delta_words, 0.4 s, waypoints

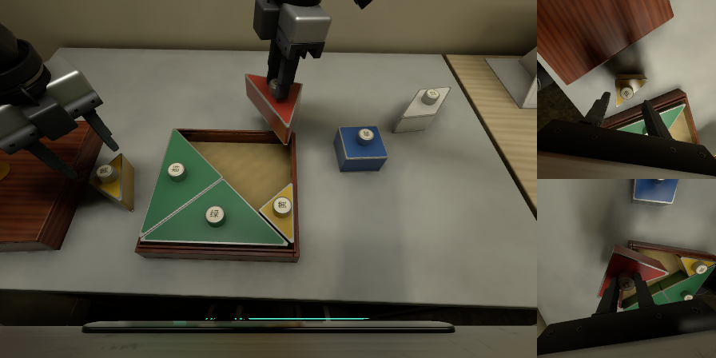R 15 256 337, -14 99 -5, 34 0 -94, 27. L -262 291 222, 0 100 0, 66 0 75, 56. Base. Head 0 58. Camera 1257, 0 85 53, 100 0 0

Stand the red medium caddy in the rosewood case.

R left 13 down 10 near 50 ccw 14 close 27 L right 0 B500500500
